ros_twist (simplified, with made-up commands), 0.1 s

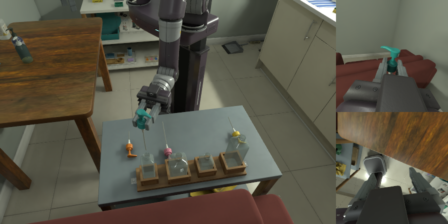R 345 -406 369, 0 0 -100, 0 -100 0, 94. L 544 447 329, 88 47 -8, 47 -88 0, 27. Camera 765 790 789, -48 -51 -72, -73 68 0

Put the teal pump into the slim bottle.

right_twist: {linear: {x: 0.000, y: 0.000, z: 0.000}, angular: {x: 0.00, y: 0.00, z: 0.00}}
right_gripper: {position: 0.094}
left_twist: {linear: {x: 0.006, y: 0.013, z: -0.035}, angular: {x: 0.00, y: 0.00, z: 0.00}}
left_gripper: {position: 0.017}
